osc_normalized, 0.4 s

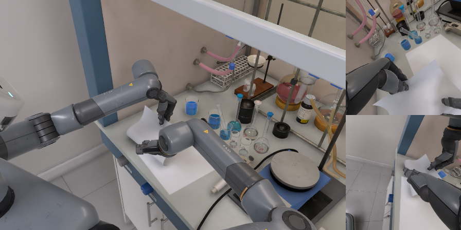R 478 -6 70, -20 6 -98, 76 64 -11, 28, tips 58 103 74, 33 142 96, 6 153 101, -22 144 97. L 674 62 97, -24 4 -97, -92 32 24, 0, tips 16 -39 125, 24 -53 126, 6 -50 126, -13 -48 120. Camera -49 -346 799, 69 35 -63, 46 -89 1

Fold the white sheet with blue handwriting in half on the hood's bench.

[0.028, 0.058, -0.214, 0.000, 0.000, -0.001, 0.43, 0.000, 0.000, 0.000, 0.000, 0.000, 0.000, 0.000, 0.000, 0.000, 0.000, 0.000, 0.000, -0.025, 0.006, -0.119, 0.000, 0.000, -0.001, 1.00, 0.000, 0.000, 0.000, 0.000, 0.000, 0.000, 0.000, 0.000, 0.000, 0.000, 0.000, 0.000]
